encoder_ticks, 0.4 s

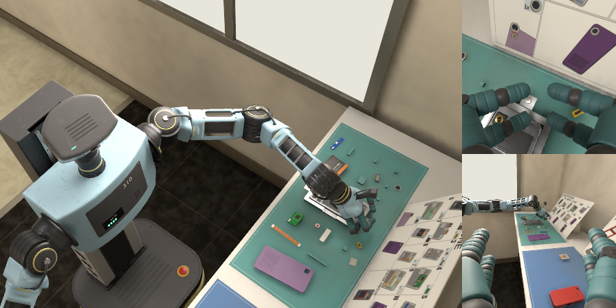R joints 23 57 31 98 -43 93 -132, 392 -335 289, 27 96 -7, 96 -27 10, 112, tips 19 -66 131, 19 66 131, -19 66 131, -19 -66 131. L joints 71 51 -57 81 -137 77 -41, 674 395 53, 62 28 -73, 41 -91 0, 16, tips 19 16 110, 19 -16 109, -19 -16 109, -19 16 109. Torso joints 521. Base. Camera 763 -325 1290, -36 45 -82, 80 59 -3
2315,2696,2405,3167,1555,3107,543,112,19,-66,131,19,66,131,-19,66,131,-19,-66,131,2856,2623,1403,2971,486,2922,1577,16,19,16,110,19,-16,109,-19,-16,109,-19,16,109,521,0,0,2048

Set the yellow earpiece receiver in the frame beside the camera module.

2315,2696,2406,3167,1555,3107,543,112,19,-66,131,19,66,131,-19,66,131,-19,-66,131,2938,2430,1367,2765,404,3059,1728,16,19,16,109,19,-16,109,-19,-16,109,-19,16,109,521,0,0,2048
